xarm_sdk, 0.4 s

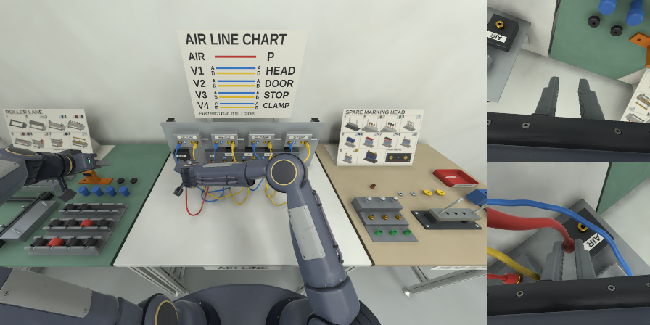R 597 251 106, 75 37 -55, 1 82 57, 14. L 488 506 227, 75 -1 -66, -16 97 -19, 25. Base. Camera 56 1 627, 74 -1 -67, -1 -100 0
right.set_servo_cartesian([596.7, 251.0, 105.8, 134.2, 37.8, 147.1])
right.set_gripper_position(109)
left.set_servo_cartesian([488.4, 505.9, 227.0, -164.1, 46.3, -158.8])
left.set_gripper_position(192)
base.move(0.0, 0.0, 0.0)

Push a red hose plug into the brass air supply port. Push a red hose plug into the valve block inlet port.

right.set_servo_cartesian([617.5, 293.4, 81.2, 134.0, 37.8, 147.0])
right.set_gripper_position(0)
left.set_servo_cartesian([488.3, 506.0, 226.9, -164.0, 46.2, -158.8])
base.move(0.3, 0.0, 0.0)
